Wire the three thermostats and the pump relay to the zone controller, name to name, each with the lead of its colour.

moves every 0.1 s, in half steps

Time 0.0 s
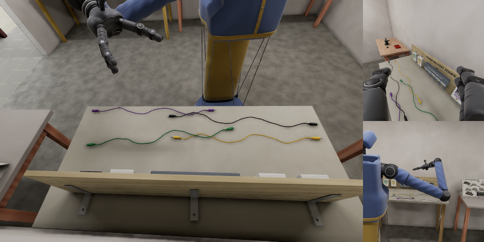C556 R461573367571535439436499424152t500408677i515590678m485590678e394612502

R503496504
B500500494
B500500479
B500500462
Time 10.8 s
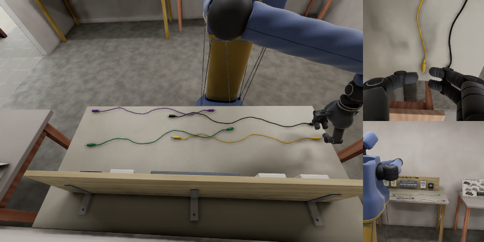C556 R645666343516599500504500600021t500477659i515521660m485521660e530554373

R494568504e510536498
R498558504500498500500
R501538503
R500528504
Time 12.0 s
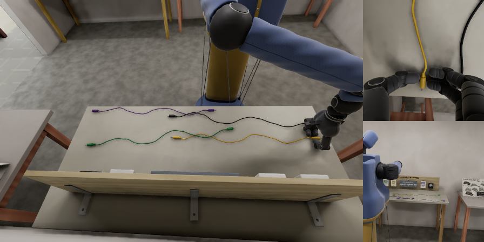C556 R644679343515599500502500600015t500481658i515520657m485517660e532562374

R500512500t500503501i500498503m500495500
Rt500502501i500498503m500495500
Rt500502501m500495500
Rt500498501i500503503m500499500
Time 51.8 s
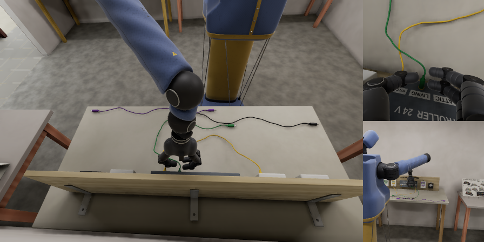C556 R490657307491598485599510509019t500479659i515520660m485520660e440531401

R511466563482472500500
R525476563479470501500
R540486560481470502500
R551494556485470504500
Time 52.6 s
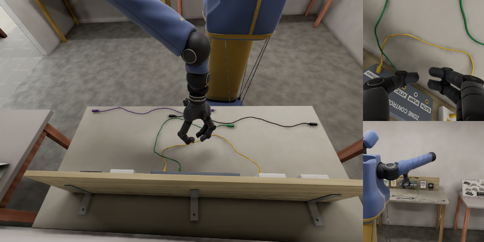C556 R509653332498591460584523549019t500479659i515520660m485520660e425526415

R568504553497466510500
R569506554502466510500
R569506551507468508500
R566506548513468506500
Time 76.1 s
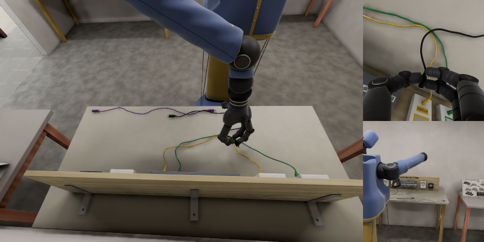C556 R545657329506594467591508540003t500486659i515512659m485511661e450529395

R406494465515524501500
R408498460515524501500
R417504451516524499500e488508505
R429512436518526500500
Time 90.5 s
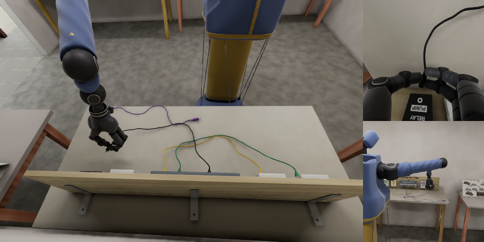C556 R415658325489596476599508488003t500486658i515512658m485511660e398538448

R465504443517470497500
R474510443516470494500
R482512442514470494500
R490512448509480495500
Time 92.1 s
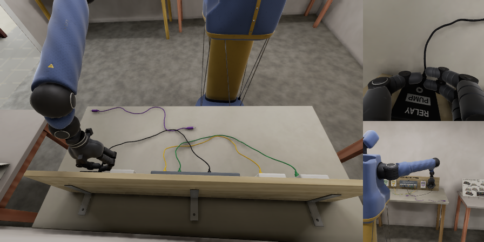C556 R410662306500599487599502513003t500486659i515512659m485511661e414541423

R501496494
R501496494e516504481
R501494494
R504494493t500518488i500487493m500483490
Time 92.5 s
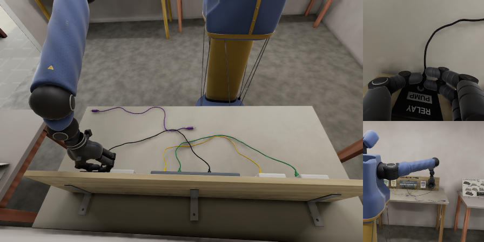C556 R410662305500599487599502513003t500486659i515512659m485511661e416541421

Rt500520486i500486492m500481489
Rt500522485i500484491m500479488
Rt500523484i500483490m500478487
hold
R503496495
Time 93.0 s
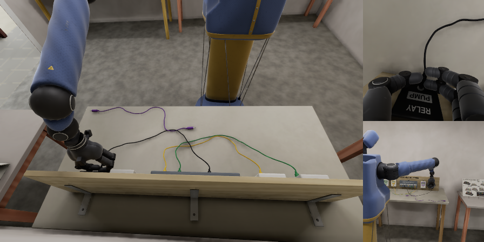C556 R410662304500599487599502513003t500487659i515512659m485511661e416541421

R503496488
R503496484
R503496479
R504496482
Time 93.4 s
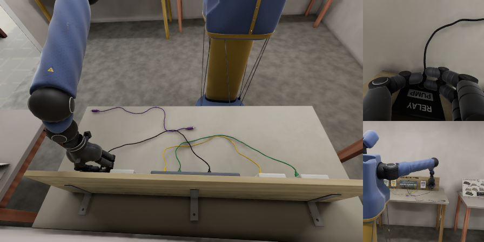C556 R410662303500599487599502513003t500487659i515512659m485512661e418541419

hold
hold
R502496496
R503496504
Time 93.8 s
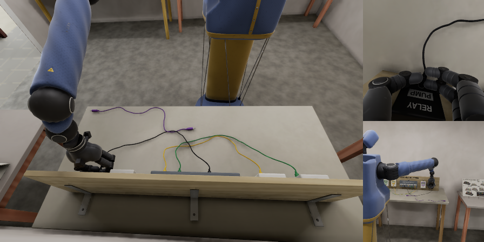C556 R410662303500599487599502513002t500487659i515512659m485512661e418542419

R502496505
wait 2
R504496500t500520485i500485491m500481488
Rt500510492i500494496m500491494
Rt500497498i500504500m500504498
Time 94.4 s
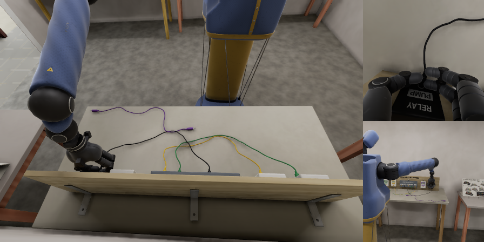C556 R410662303500599487599502513003t500487659i515512659m485511661e417541419

Rt500492500i500507501m500508499
Rt500492500i500507501m500509499
R502496501t500493501i500506501
Rt500498500i500503500m500502500
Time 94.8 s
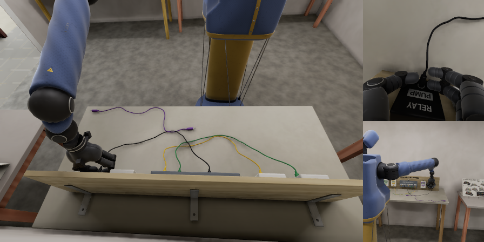C556 R410662303500599487599502513017t500479658i515519660m485519660e417541419

Ri500501500
R504492506t500501500i500499500
R504480524500502500500t500501500
R504466546497506501500
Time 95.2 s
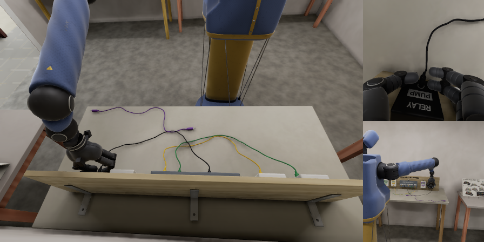C556 R410661305499599487599502513019t500478658i515520660m485520659e415540422

R505460558490516506500
R503462562487524509500e445486576
R500470564482530509500e445494580
R491480564483532507500e447504586
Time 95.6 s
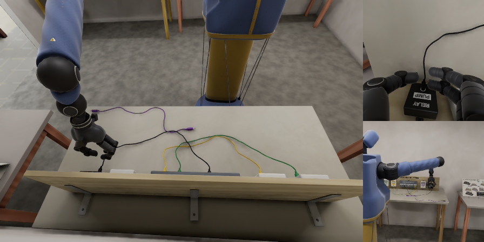C556 R409653317491597478600509496018t500479658i515520660m485520659e402536440

R482492569482532505500e452516581
R476496568482532505500e455518583
R470500570483532503500e460518583
R469502572484532501500
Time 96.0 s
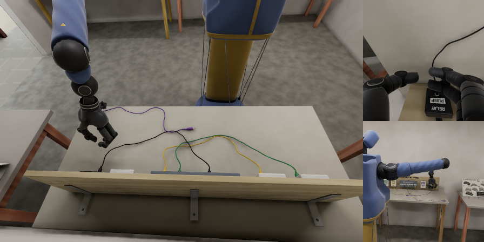C556 R404653332481593469595510470018t500479658i515520660m485520659e392538459

R468502571485534499500
R467502573487534496500
R464504574490534493500
R462504573493534492500
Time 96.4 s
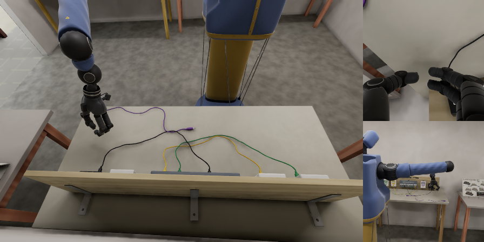C556 R395654347475590465584503446018t500479658i515520660m485520659e385544477

R463504571495534491500e485514559
R463506571498534490500
R464504569500534487500
R464504569503536486500
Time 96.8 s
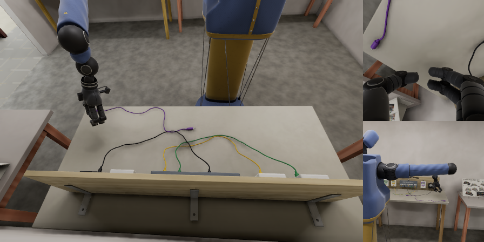C556 R387656362474591469567495426018t500479658i515520660m485520659e382547490

R463502567507536486500
R466504566509534486500
R468504562509532486500
R468502562511532486500
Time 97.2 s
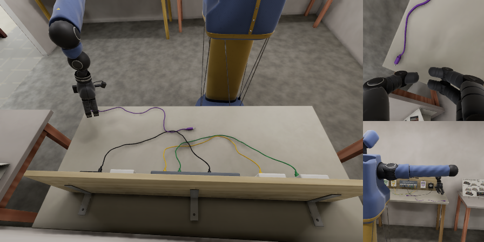C556 R379657377477595480545493411018t500479658i515520660m485520659e381549498

R466502561513534486500e500496504
R469502558515532487500
R474500549512526490500
R481500540510522494500
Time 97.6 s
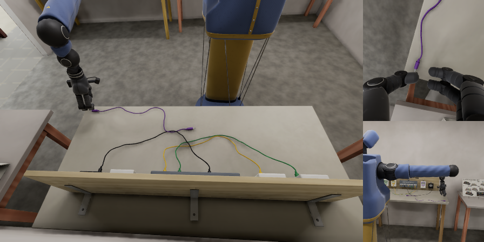C556 R371658389484598493523497403018t500479658i515520660m485520659e381549501

R489498522506512496500
R499498506
hold
R504496502
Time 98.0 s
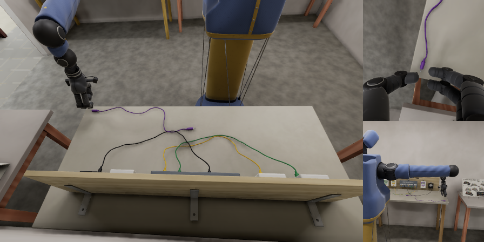C556 R370659392485599497518500402018t500479658i515520660m485520659e381549500

hold
hold
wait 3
R504522502500510500500t500499500i500502500m500502500
R504548502500520500500
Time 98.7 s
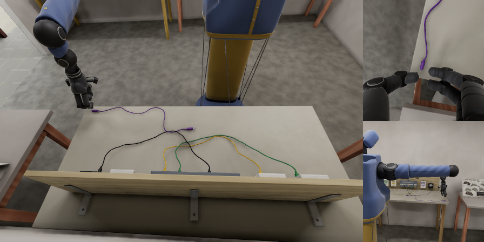C556 R370661392485599497515500401019t500479658i515520660m485520659e381550499

R502566501501526503500i500501500
R503568499499526502500t500499500
R502558501500518500500e503508475
R503540504e502504481
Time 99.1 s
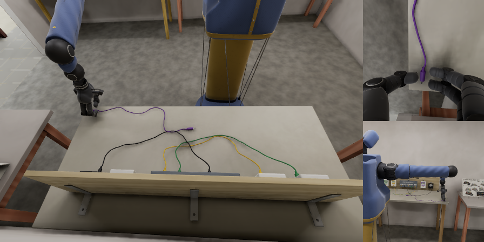C556 R370676392484599501498501400021t500478658i515521660m485521660e381552493

R504524502
R503516504497500501500
R503510504i500501502m500500501
Ri500502503
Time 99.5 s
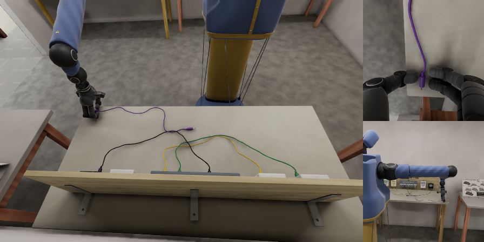C556 R370679392484599500497500400021t500478658i515520657m485522660e381552492

Ri500502504
Ri500503504
Rt500503501i500499504m500495500
R503508504t500504501i500498503
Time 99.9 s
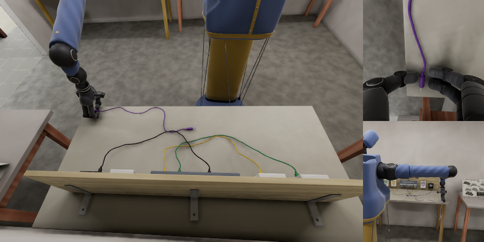C556 R370679391485599500497499400018t500479658i515519657m485520661e381552493

Rt500504501m500494500
R502508505t500503501i500498503m500494500
Rt500503501i500498503m500494500
Rm500494500
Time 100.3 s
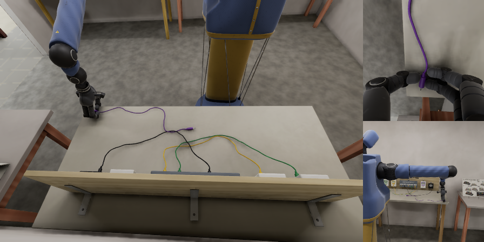C556 R370679391485599500497499400009t500483658i515516657m485513661e381552492

Rt500498501i500498503m500499500
Rm500500499
Ri500498503
Rt500500501i500503503m500498499
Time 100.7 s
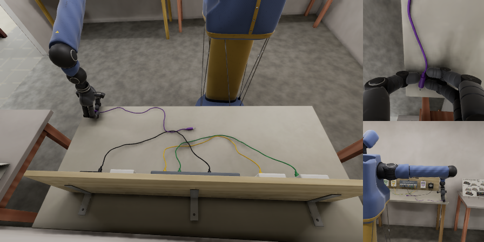C556 R370679391485599499497499400010t500482658i515515658m485513660e382552492

Rt500508497i500497500m500491496
Rt500516491i500490496m500485492
Rt500521487i500484493m500481489
Rt500520487
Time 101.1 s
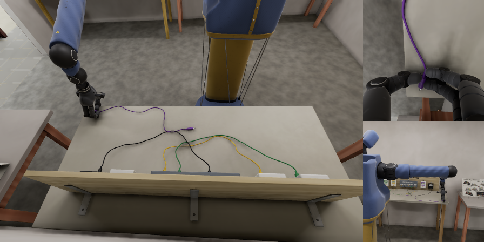C556 R370679391485599500497499400004t500485657i515512656m485511659e381552492

R502504505m500481489
R502490505t500520487i500487494
R502470505502498501500m500480489
R501450503502486501500t500519488i500487494m500481490
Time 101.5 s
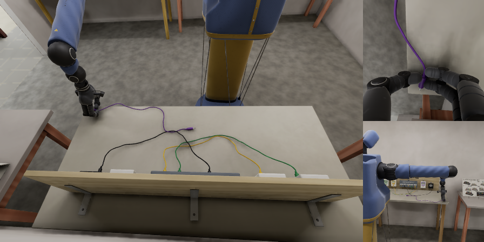C556 R370676392485599500499500400003t500486657i515512657m485511660e381552493

R504440502499476502500t500517490i500489496m500483492
R505458503499482502500t500515491i500490496m500484492
Rt500516490
hold
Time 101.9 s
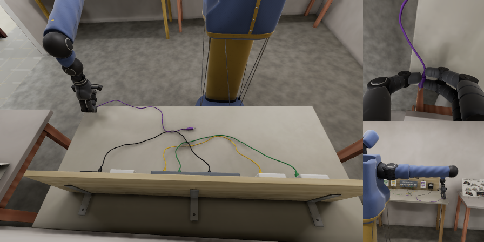C556 R370669392484599498510500400003t500485658i515512658m485511660e381551497

hold
hold
hold
hold
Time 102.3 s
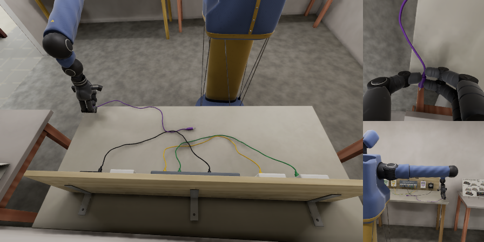C556 R370670392484599498510500400003t500485658i515512659m485511660e381551497

R503496504
hold
hold
hold
R520484487496488503500
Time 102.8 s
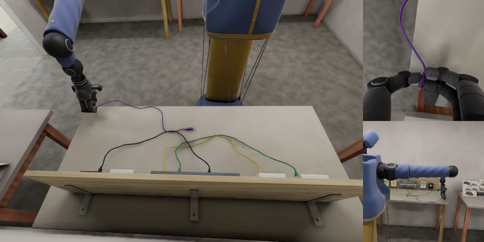C556 R370670392484599498511500401003t500485658i515512659m485511660e381551497

R536470471492478507500
R549464459488472510500
R556464454488468510500e501492498
R559468451488466512500t500517489i500488494m500483491e502488492
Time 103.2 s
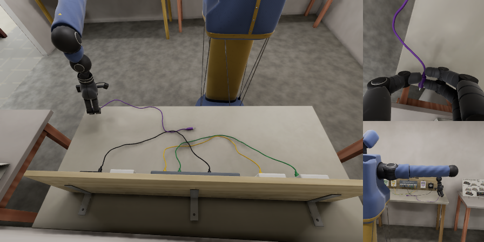C556 R381662382478597486533493406003t500485658i515512659m485511660e381550497

R561470447489466513500t500519487i500487492m500481489
R561476447489466513500t500521485i500485491m500479488
R563482444492464512500
R566486443494464513500
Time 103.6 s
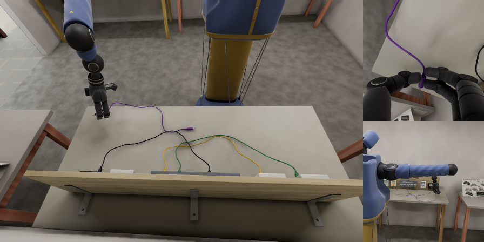C556 R394658370475593474557492418003t500485658i515511658m485511661e382548492

R567488439494464513500t500520487i500487493m500481489
R570492438497464512500e511490445
R570494438500464509500t500518489i500489494m500482491e515482438
R569492436503464508500
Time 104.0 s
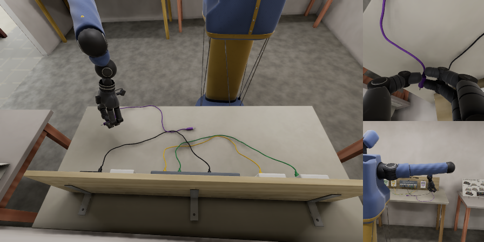C556 R407658357475591467575496434003t500485659i515511659m485511661e384545480

R568492438505464507500t500519487i500488493m500481489
R568492438508464506500t500517489i500489494m500483490
R568492438511464505500
R566492437513464502500e535482415
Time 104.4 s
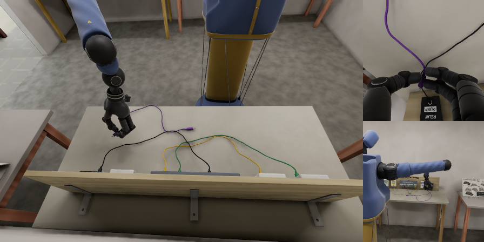C556 R423657342481592467592505460003t500485659i515511659m485510661e390541463

R566492439513466500500e538482416
R561492439516466499500t500519488i500488493m500482490e545482413
R557496439517466497500t500518488
R550498433518466495500
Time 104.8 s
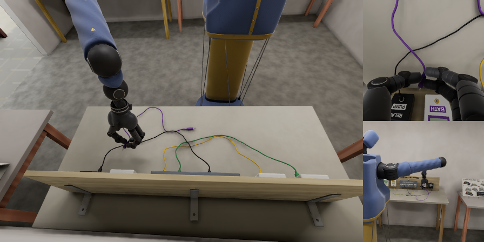C556 R436657328490596475599507486003t500485659i515511659m485510661e400537445

R542506432518468495500
R531510428518468495500t500520487i500487493m500481489
R521514430516470494500t500519488i500488493m500482490e570504407
R511514441512478495500e558510426
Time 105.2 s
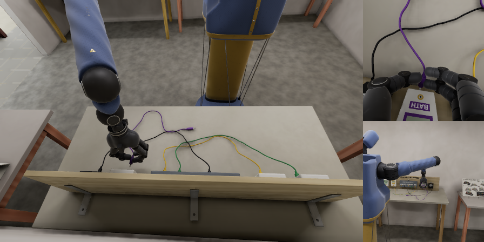C556 R442660312498599487599503510003t500486659i515511659m485510661e413536425

R506512456505488498500t500521486i500486492m500480488e544516446
R502506479t500523484i500484491m500478487
Rt500522484
R501494503498500499500t500520486i500486492m500480488
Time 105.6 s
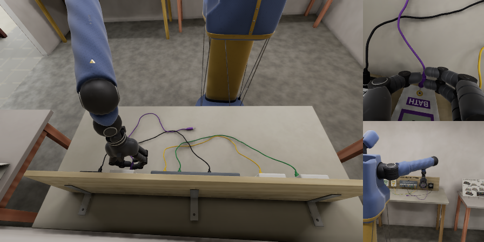C556 R442662308499599488599502513002t500486659i515511659m485511661e419537419

Rt500518488i500489493m500482490
hold
hold
hold
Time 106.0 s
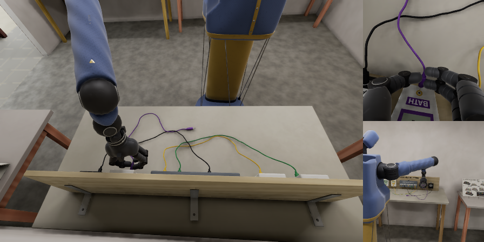C556 R442662308500599488599502513003t500486659i515511659m485511662e418538419

R502496501
R500498500
hold
hold
hold
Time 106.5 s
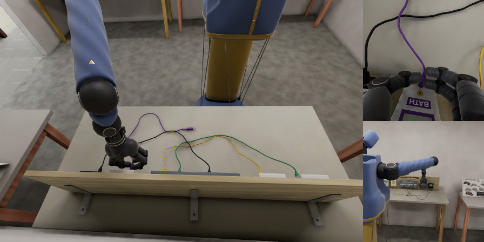C556 R442662307500599488599502513003t500486659i515511659m485511662e418538419

R504492497
R506492492
R506494492
R504496493
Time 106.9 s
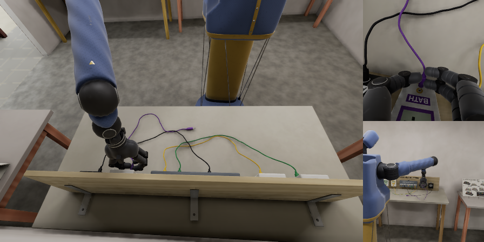C556 R443662306500599488599502513003t500486659i515511659m485511662e420538417

R501496494499502502500
R501496494
R502496496
Rt500519487i500488492m500481489
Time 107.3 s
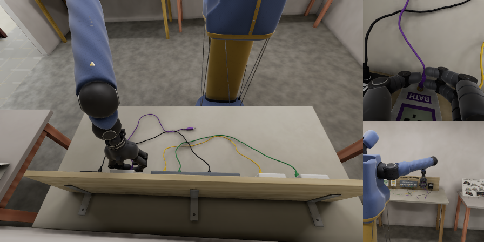C556 R442662305499599488599502512003t500486659i515511659m485511662e421538416

Rt500521486i500486492m500479488
Rt500523483i500484490m500478486
R503496499t500524483i500483490m500477486
R503496495
R503496490
R502496487
